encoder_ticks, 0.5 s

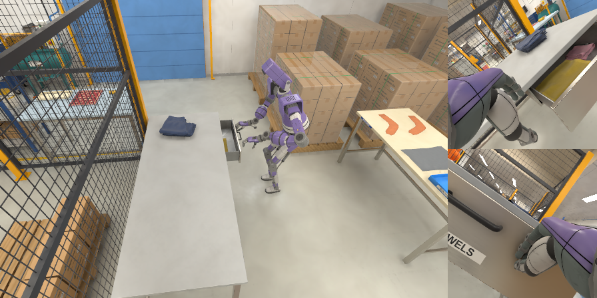R joints 13 43 -45 89 -92 -40 134, 411 -231 703, 64 5 -77, 76 6 64, 3, tips 15 38 124, 21 56 126, 4 56 125, -12 56 122. L joints 9 78 -23 134 10 -34 59, 391 234 883, 24 -9 -97, -90 34 -26, 70, tips 14 -5 124, 21 -89 125, 4 -89 125, -13 -90 122. Torso joints 457. Base. Camera 806 1741 2262, -9 -73 -68, -99 12 1
2198,2533,1535,3063,1005,1595,3569,3,15,38,124,21,56,126,4,56,125,-12,56,122,2152,2933,1785,3572,2159,1662,2716,70,14,-5,124,21,-89,125,4,-89,125,-13,-90,122,457,0,0,2048

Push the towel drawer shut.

2265,2504,1538,3006,1009,1639,3576,8,15,38,124,21,56,125,3,67,128,-13,57,122,2155,2932,1782,3570,2162,1663,2713,70,15,-5,124,21,-88,125,4,-90,125,-13,-90,122,457,0,0,2048
